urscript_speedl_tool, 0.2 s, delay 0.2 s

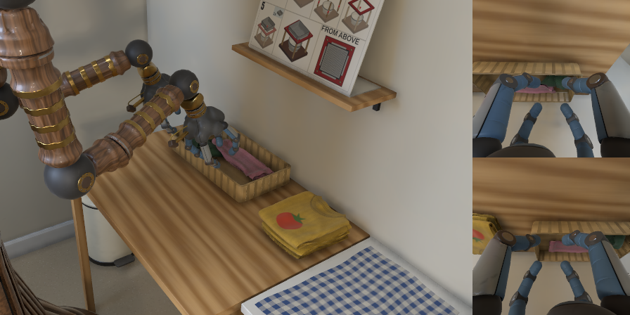R -17 825 1388, 34 90 27, 6 -31 95, 66, tips 0 -43 179, 43 0 179, 0 43 179, -43 0 179. L -166 812 1573, 34 90 27, -94 31 15, 66, tips 0 43 179, 43 0 179, 0 -43 179, -43 0 179. Base. Camera 998, 3 52 86, 100 -5 0

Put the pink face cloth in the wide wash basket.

halt
